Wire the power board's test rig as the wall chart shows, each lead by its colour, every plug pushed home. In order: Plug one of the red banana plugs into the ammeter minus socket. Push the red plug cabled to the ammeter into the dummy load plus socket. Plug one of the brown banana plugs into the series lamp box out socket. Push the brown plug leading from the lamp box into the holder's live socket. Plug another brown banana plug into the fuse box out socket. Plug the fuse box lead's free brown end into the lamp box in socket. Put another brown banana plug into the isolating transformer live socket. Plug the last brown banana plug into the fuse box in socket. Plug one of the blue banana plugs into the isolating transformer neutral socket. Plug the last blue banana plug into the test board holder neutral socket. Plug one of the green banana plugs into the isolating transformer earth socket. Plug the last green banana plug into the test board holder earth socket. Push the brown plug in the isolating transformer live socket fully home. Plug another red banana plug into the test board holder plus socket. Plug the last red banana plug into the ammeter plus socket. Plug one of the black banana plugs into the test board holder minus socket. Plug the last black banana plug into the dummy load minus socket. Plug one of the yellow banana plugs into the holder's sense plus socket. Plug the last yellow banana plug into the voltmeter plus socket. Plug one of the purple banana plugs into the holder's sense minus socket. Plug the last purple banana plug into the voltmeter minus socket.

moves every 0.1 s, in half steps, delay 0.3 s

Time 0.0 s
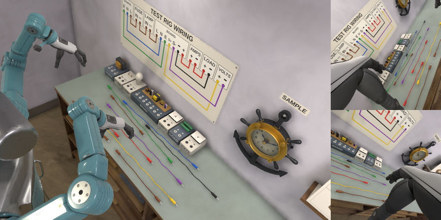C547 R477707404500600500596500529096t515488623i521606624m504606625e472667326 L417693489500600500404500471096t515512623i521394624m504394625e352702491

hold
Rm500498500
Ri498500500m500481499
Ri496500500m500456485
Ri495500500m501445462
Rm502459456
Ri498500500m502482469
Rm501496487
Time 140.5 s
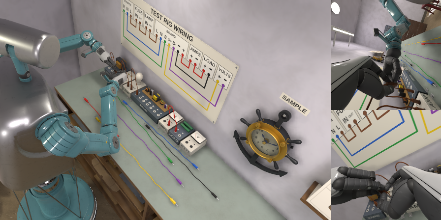C547 R461740540458531585590500544001t518534606i519556608m506544565e466742417 L460734540566574490461546580001t515466624i516445625m506456570e357719538

Rt499493500i498509499m500499505 Lm500500497
Rt499495500m500499507
Rt499498500m500500506 Lm500500497
Ri500502500m500500504
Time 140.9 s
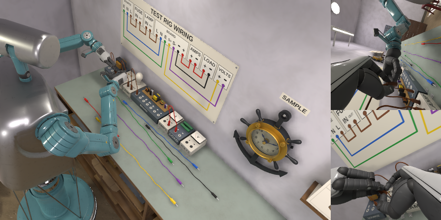C547 R461740540458531585590500544005t518531606i519558608m506544565e466742417 L460734540566574490461546580000t515466624i516445625m506456567e357719538

Rm500500503
hold
hold
hold
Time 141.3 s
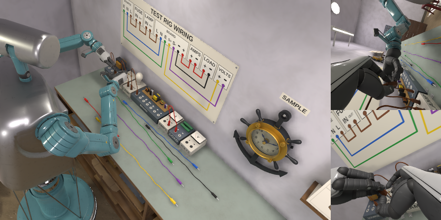C547 R461740540458531585590500544013t517527606i517567607m506543573e466742417 L460734540566574490461546580000t515466624i516445625m506456564e357719538

R500500498
hold
R503500495
R508496485 L500502500
R514496475498500500500 L500504502501498502500
R524502463494504499500 L496510507507494506500
R534512453489510495500e524508463 L495518513515492508500
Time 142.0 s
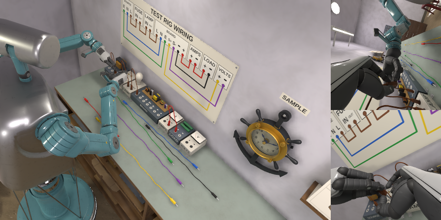C547 R461740539458531585590500544013t517527606i518567607m506543574e467742417 L460734540566574490461546580000t515466624i516445625m506456563e357719538

R542526445483514494500e523508458 L493528521520488511500
R547538444480518491500e516510461 L491534527523484516500
R542538453482518491500e508508469 L489538528525482516500
R531532464485514494500 L489540528527484517500
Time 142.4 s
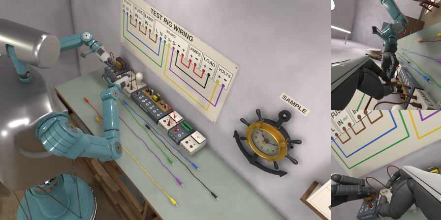C547 R466740532462535585591501541013t517527606i518567607m506543574e471743411 L459736541564577496456540581000t515466624i516445625m506456563e356718538

R520520478490508498500 L491538529527484517500
R509508490 L493536529525484516500
R502502499498502500500 L501534529519488513500
L509532529515490508500
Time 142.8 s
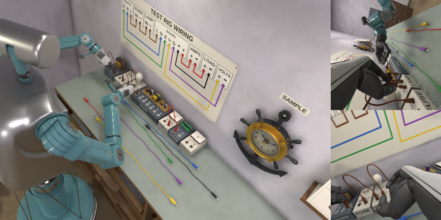C547 R475748521474548584596500530013t517527606i518567607m506543574e473745404 L457745548554583518444520580000t515466624i516445625m506456563e353716539

L520526528509494504500
L526522527
L529518526
L527516525
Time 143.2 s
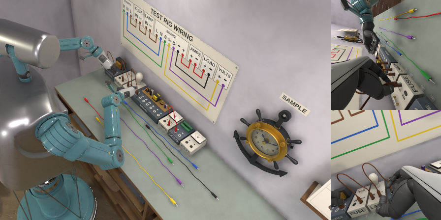C547 R476749520476550583596501528013t517527606i518567607m506543574e473745403 L456752555543583535435502576000t515466624i516445625m506456563e354715540

L520510519
L514508512
hold
hold
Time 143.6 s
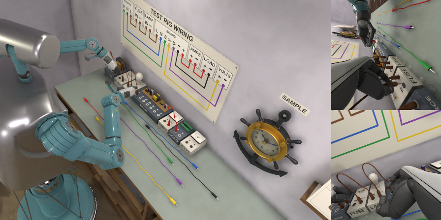C547 R476749520476550583596501528013t517527606i518567607m506543574e473745403 L462756561542583536434501575000t515466624i516445625m506456563e362716539

hold
L500504500496500499500
L500508502493500496500
L500510502
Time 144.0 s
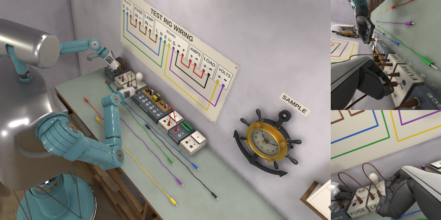C547 R476749520476550583596501528013t517527606i518567607m506543574e473745403 L464757562542583536434500575000t515466624i516445625m506456563e364717539

L500510500496500499500
L500510500
L500510500
L500508500
